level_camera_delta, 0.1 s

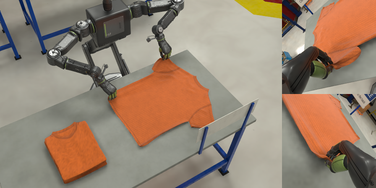R -226 1670 1386, -6 100 3, 88 6 -46, 1, tips 17 43 122, 21 60 125, 4 58 124, -13 56 122, -28 57 109. L 146 1633 1720, -6 100 7, -65 -10 75, 1, tips 15 -42 122, 22 -58 125, 4 -59 124, -13 -53 121, -28 -55 109. Base. Camera 1721, -1 77 64, 100 1 0

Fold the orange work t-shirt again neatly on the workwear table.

R503491493501503501499t500513494i499490497m500497498r501498500l500500500 L507479486500501500499t502486494i498510496m501504498r500500500l500500500 B500500500
